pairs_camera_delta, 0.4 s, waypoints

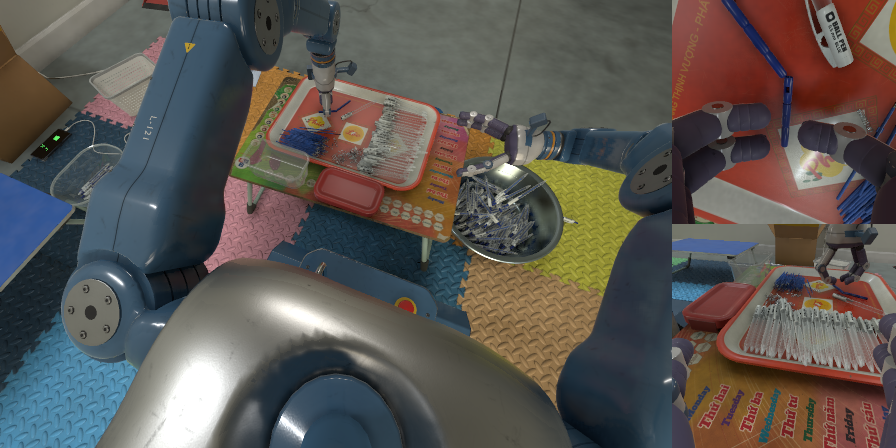R 296 -184 591, -96 -10 25, 18 -93 32, 126, tips 0 -75 146, 12 74 147, -12 74 147. L -27 -341 753, 2 36 93, 7 93 -36, 17, tips 0 18 130, 12 -16 130, -12 -16 130. Camera 854, -1 -40 -92

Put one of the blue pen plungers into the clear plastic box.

R: position x=+0 y=+0 z=+0 rotation rx=+0.1 ry=-0.1 rz=+0.1 | L: position x=+0 y=+8 z=+20 rotation rx=-2.2 ry=-0.8 rz=+0.6 grip=+1 thumb thumb_x=+0 thumb_y=+0 thumb_z=+0 index index_x=+0 index_y=+0 index_z=+0 middle middle_x=+0 middle_y=+0 middle_z=+0
